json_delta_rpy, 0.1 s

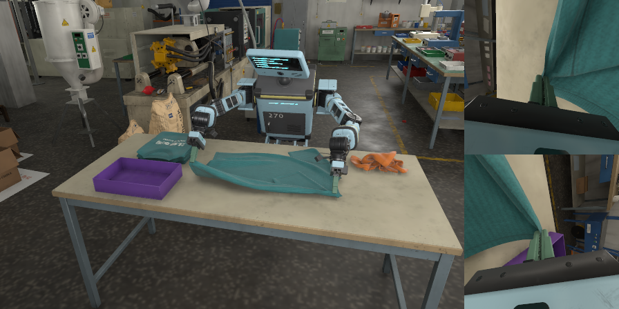R 852 -323 131, 71 0 -71, 71 -1 71, 2. L 821 306 32, 62 -2 -78, -78 0 -62, 2. Base. Camera 2098 219 788, -87 -25 -43, -26 96 -3

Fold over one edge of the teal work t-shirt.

{"right": {"position": {"x": -10.4, "y": -0.4, "z": -5.5}, "rotation": {"roll": 0.1, "pitch": 2.6, "yaw": 0.0}}, "left": {"position": {"x": 0.4, "y": 0.1, "z": -2.1}, "grip": 0.00}}
